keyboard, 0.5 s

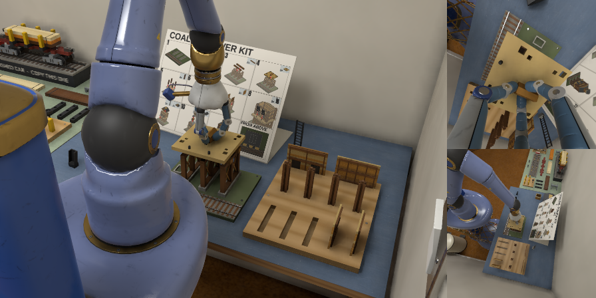R -28 597 945, 1 100 0, 43 -1 91, 15, tips 0 -16 146, 13 8 147, -14 8 147. Base. Camera 733, 1 56 83, 100 -1 0

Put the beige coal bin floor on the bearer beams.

> f3 s2 q1 x15
